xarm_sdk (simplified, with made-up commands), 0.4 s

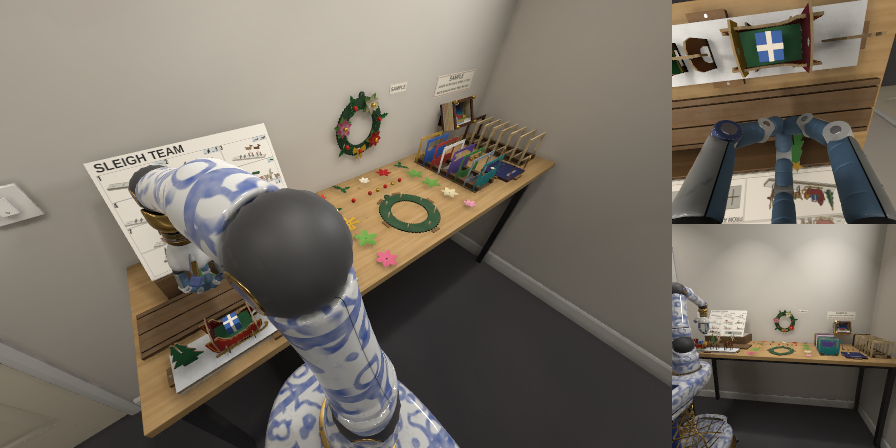R 435 127 142, 0 3 -100, 62 78 2, 0, tips 0 -8 143, 6 3 141, -6 3 142. Base. Head -38 42. Camera 6 100 613, 59 -46 -67, -61 -79 0
arm.set_servo_cartesian([434.8, 126.9, 141.9, 178.9, -1.1, 141.5])
arm.set_gripper_position(0)
arm.move_thumb(0.0, -8.1, 142.7)
arm.move_index(6.1, 3.1, 141.4)
arm.move_middle(-6.4, 3.4, 141.8)
base.move(0.0, 0.0, 0.0)
head.move(-37.9, 42.1)

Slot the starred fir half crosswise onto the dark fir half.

arm.set_servo_cartesian([484.1, 129.6, 146.5, 179.3, -0.7, 115.5])
arm.set_gripper_position(98)
arm.move_thumb(0.0, -16.0, 146.5)
arm.move_index(14.0, 8.3, 146.3)
arm.move_middle(-13.4, 7.7, 146.7)
head.move(-37.8, 42.1)
